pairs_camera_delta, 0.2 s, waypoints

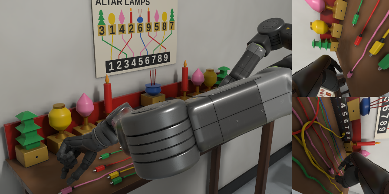R 305 76 1182, 49 61 62, -65 -22 73, 8, tips 15 30 124, 15 64 125, 6 43 74, -10 40 66, -22 39 60. L -205 210 763, -49 86 -17, 65 22 -73, 9, tips 15 -30 124, 15 -64 125, 7 -44 74, -10 -41 66, -21 -39 59. Base. Camera 469, -1 -95 -30

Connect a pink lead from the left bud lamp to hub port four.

R: position x=-1 y=+4 z=+1 rotation rx=+0.2 ry=+0.0 rz=-0.1 grip=+1 thumb thumb_x=-1 thumb_y=+1 thumb_z=+0 index index_x=+0 index_y=-1 index_z=+0 middle middle_x=+0 middle_y=+0 middle_z=+0 ring ring_x=+0 ring_y=+0 ring_z=+0 little little_x=+0 little_y=+0 little_z=+0 | L: position x=+0 y=+4 z=+1 rotation rx=+0.0 ry=-0.2 rz=-0.1 grip=-1 thumb thumb_x=+0 thumb_y=+0 thumb_z=+0 index index_x=+0 index_y=+0 index_z=+0 middle middle_x=+0 middle_y=+0 middle_z=+0 ring ring_x=+0 ring_y=+0 ring_z=+0 little little_x=+1 little_y=+0 little_z=+0
